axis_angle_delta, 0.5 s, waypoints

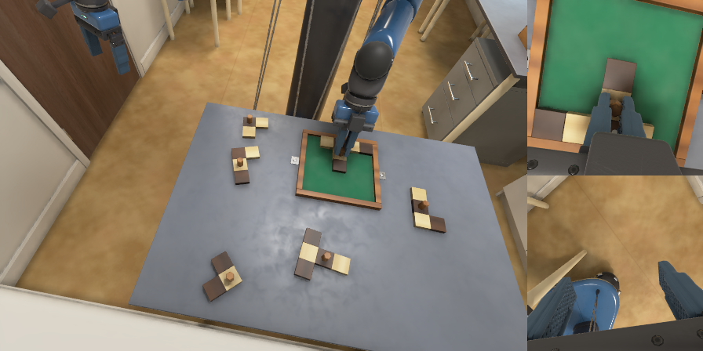R 471 -350 131, 14 -4 -99, -5 -100 4, 94. L 299 260 33, 32 14 -94, 40 -92 0, 14. Base. Camera 780 282 580, -46 -23 -86, -54 84 6

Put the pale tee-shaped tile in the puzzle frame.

right position: 0.0 0.0 0.0
left position: 0.0 0.0 0.0; rotation: -0.99 0.00 -0.16 0.1; gripper: 4.0
base: 0.0 0.0 0.0
